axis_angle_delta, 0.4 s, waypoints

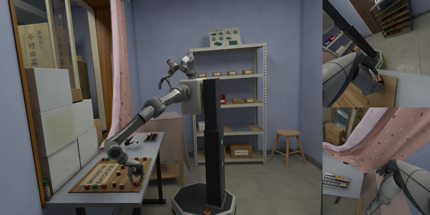R 407 -239 484, 0 0 -100, 100 0 0, 104, tips 9 -10 133, 25 112 135, 7 113 135, -11 113 131. L 148 799 37, 0 0 -100, 48 88 0, 16, tips 15 -28 134, 17 -73 135, 6 -47 80, -11 -43 71. Base. Camera -474 1725 598, 43 -89 -14, -90 -42 -7

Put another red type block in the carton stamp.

right position: 0.0 -0.1 0.0; thumb: 0.0 0.0 0.0
left position: -0.1 0.1 -0.2; rotation: 0.12 -0.20 0.97 0.5; gripper: 1.1; thumb: 0.1 -0.4 0.0; index: 0.0 0.3 0.0; middle: 0.0 0.0 0.0; ring: 0.0 0.0 0.0
base: 0.1 0.0 0.0
